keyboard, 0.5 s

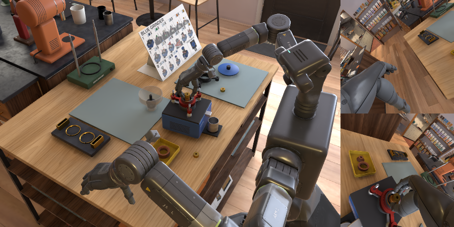R 57 959 1163, 0 100 0, -100 0 -8, 29, tips 15 25 125, 24 68 125, 6 68 125, -10 41 64, -21 39 60. L -169 733 497, 0 100 0, 90 0 -44, 96, tips 15 12 123, 21 -106 124, 4 -106 125, -13 -107 122, -28 -104 102. Base. Camera 1142, -2 68 73, 100 2 0

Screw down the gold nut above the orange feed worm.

R> q44 ring 0 -1 2
